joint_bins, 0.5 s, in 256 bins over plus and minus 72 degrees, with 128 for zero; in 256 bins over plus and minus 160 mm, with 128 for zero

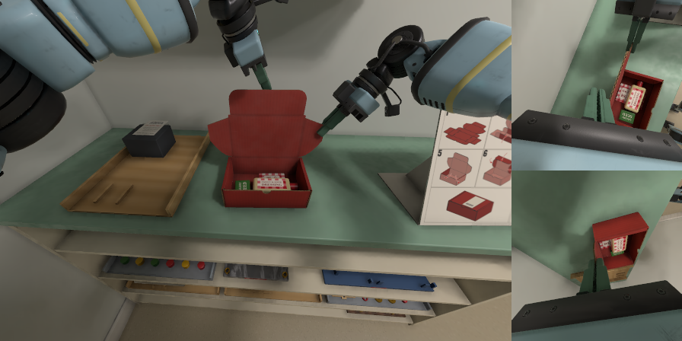R joints 138 28 -99 55 -46 82 -64, 654 -152 159, -2 57 -82, -100 -2 1, 2. L joints 144 10 -85 56 102 -77 -35, 672 1 264, 38 -38 -84, -93 -17 -34, 3. Torso joints 331. Base. Camera 223 4 380, 76 4 -65, 5 -100 0

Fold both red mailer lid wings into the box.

128 128 128 128 128 128 128 7 129 140 128 157 125 131 146 0 128 128 128 128
